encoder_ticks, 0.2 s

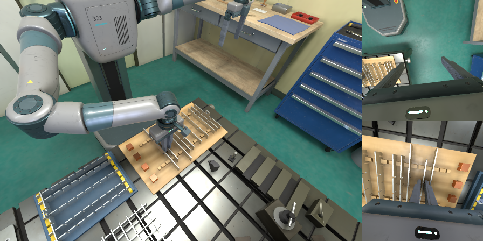R joints 81 26 -88 92 -99 87 68, 637 -104 37, 0 0 -100, -4 -100 0, 13. L joints 118 72 -95 111 -74 107 -138, 480 449 300, 0 0 -100, 0 100 0, 128. Torso joints 585. Base. Camera 907 -340 662, -42 48 -77, 69 72 8
2966,2345,1042,3091,925,3042,2817,13,3392,2866,966,3316,1210,3263,473,128,585,0,0,2048

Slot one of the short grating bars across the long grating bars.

2966,2344,1042,3090,926,3044,2817,0,3392,2866,966,3316,1210,3263,473,128,585,0,0,2048
